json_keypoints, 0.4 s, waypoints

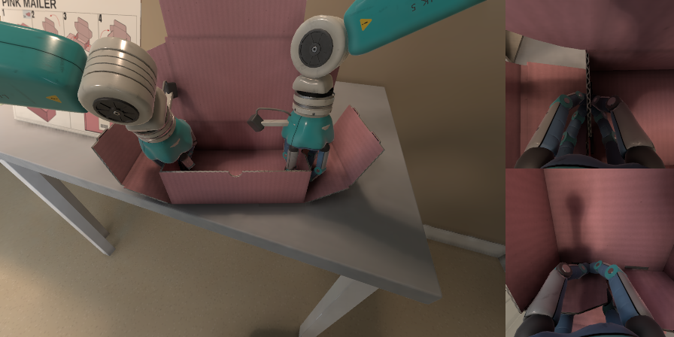R 438 -76 819, -15 0 -99, 73 -68 -11, 2, tips 0 -7 122, 7 0 123, 0 8 123, -8 0 122. L 474 161 821, 45 2 -89, 66 -69 31, 1, tips 0 7 123, 8 0 122, 0 -8 122, -7 0 123. Base. Head 2 44. Camera 156 3 1100, 73 3 -69, 4 -100 0
{"right": {"points": [455.7, -75.7, 937.7, 430.4, -68.6, 820.1, 446.1, -83.2, 817.8], "thumb": [0.0, -7.1, 121.9], "index": [6.7, 0.0, 123.2], "middle": [0.0, 7.8, 123.0], "ring": [-7.8, 0.0, 122.0]}, "left": {"points": [420.8, 159.3, 927.9, 481.3, 154.2, 823.9, 467.6, 168.6, 817.3], "thumb": [0.0, 6.6, 123.0], "index": [8.3, 0.0, 122.3], "middle": [0.0, -7.8, 122.3], "ring": [-7.1, 0.0, 122.9]}, "base": [0.0, 0.0, 0.000], "head": [0.043, 0.760]}

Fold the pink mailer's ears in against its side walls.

{"right": {"points": [457.1, -76.7, 935.0, 431.8, -69.0, 817.4, 448.5, -84.7, 815.0], "thumb": [0.0, -8.9, 122.1], "index": [8.4, 0.0, 123.3], "middle": [0.0, 9.4, 123.0], "ring": [-9.4, 0.0, 122.0]}, "left": {"points": [407.5, 159.5, 908.6, 480.4, 155.0, 812.9, 468.2, 168.8, 805.1], "thumb": [0.0, -8.7, 113.5], "index": [-11.9, 0.0, 109.2], "middle": [0.0, 12.1, 109.4], "ring": [13.3, 0.0, 108.8]}, "base": [0.2, 0.0, 0.000]}
